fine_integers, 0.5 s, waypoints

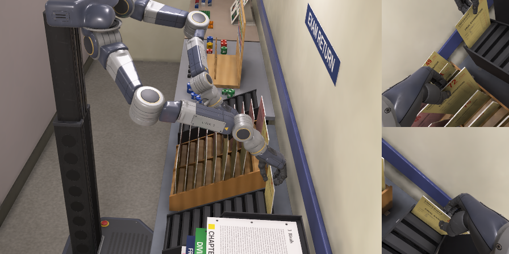R 654 -382 1054, 0 0 -100, 100 10 0, 13, tips 15 33 124, 21 60 125, 4 60 126, -13 61 122, -28 63 109. L 517 -111 1038, 1 8 -100, -97 24 1, 0, tips 15 -41 124, 21 -55 125, 4 -52 126, -13 -48 122, -28 -50 109. Base. Camera 422 -1627 2014, -3 85 -53, 100 5 3
65404,-38215,105389,-21087,-23287,6,1265,1484,3258,12410,2072,6023,12549,356,6023,12552,-1271,6075,12168,-2760,6306,10877,51722,-11133,103780,-19011,24218,916,0,1537,-4102,12447,2103,-5536,12522,429,-5208,12573,-1303,-4818,12151,-2799,-5015,10917,0,0,0

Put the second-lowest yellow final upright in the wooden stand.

65404,-38215,105189,-21073,-23218,69,38,1496,4050,12415,2074,5033,12567,356,5078,12506,-1274,5061,12178,-2772,5489,10880,51225,-9155,98780,-19335,24623,-84,0,1458,-5208,12047,2025,-4862,12327,444,-4981,12467,-1201,-4663,12138,-2792,-5012,10918,8,4,0
